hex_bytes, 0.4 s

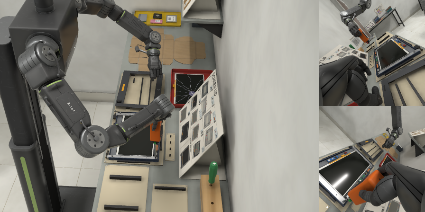R 7 1137 1252, -2 100 -1, -6 1 100, 34, tips 23 22 104, 15 70 106, 2 67 106, -12 64 102, -23 68 92. L -14 1219 1669, -1 97 -26, -13 26 96, 17, tips 14 -19 90, 14 -61 92, 6 -36 63, -8 -34 55, -18 -33 50. Base. Camera 1340, 1 64 77, 100 -2 0

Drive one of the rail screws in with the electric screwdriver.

7FE7F97E98177F96D7C537C27F68158008008007F880C8107FD824809800800800800800800800800800C82800800800800800800800800800800800800800800800800800800
